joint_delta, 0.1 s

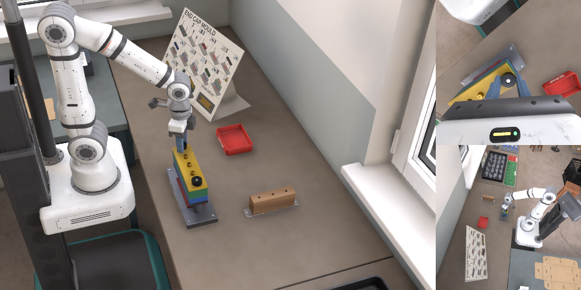R joints 14 -8 138 0 50 -164, 343 -70 891, 0 0 -100, 49 87 0, 32. Torso joints 353. Base. Camera 69 -1370 2015, 22 73 -65, 96 -29 0

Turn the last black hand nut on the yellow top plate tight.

R500500500500500510469 B500500500
